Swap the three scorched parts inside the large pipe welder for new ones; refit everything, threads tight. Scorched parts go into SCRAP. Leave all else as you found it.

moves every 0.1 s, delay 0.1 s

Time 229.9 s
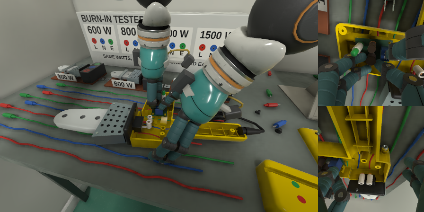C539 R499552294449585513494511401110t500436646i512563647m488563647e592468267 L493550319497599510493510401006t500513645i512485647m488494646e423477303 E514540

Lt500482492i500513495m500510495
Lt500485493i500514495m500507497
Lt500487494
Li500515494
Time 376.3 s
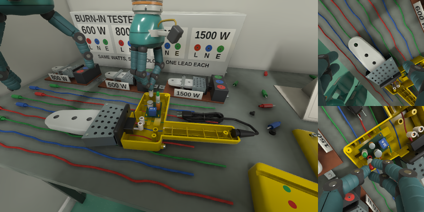C540 R493542321499599489438490422000t500492645i512508647m488502644e540458275 L447524306500600500576500564110t500564646i512437647m488437647e381449277 E514540

R499508500499500500500
R500507501
R500505500
R500504500
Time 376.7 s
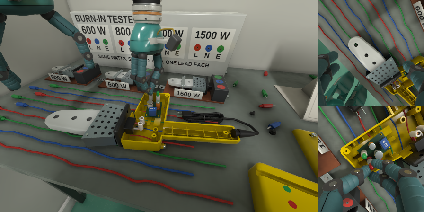C540 R493545321499599488438490422000t500492645i512508647m488502644e539461275 L447524306500600500576500564110t500564646i512437647m488437647e381449277 E514540

R500503500
R500502500
R500502500
hold
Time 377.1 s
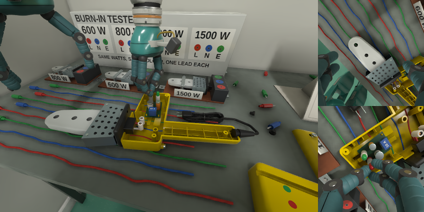C540 R493547321499599488438490422000t500492645i512508647m488502644e539462275 L447524306500600500576500564110t500564646i512437647m488437647e381449277 E514540

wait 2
R500501500
R500502500
R500503500
R500503500
R500503500
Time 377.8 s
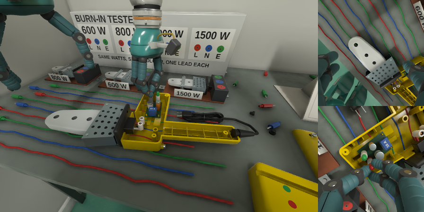C540 R493547321499599488438490422000t500492645i512508647m488502644e539462275 L447524306500600500576500564110t500564646i512437647m488437647e381449277 E514540

hold
hold
R500504500t500503499i500493497m500499500
R500505500t500499500i500499500m500499500
Rt500498500i500501500m500502500
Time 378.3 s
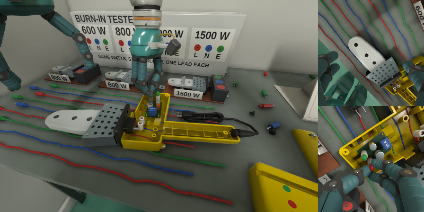C540 R493547321499599488438490422000t500492645i512509646m488502644e539463275 L447524306500600500576500564110t500564646i512437647m488437647e381449278 E514540

Rt500497500i500503500m500503500
Rt500497500i500503500m500504500
hold
Ri500501500
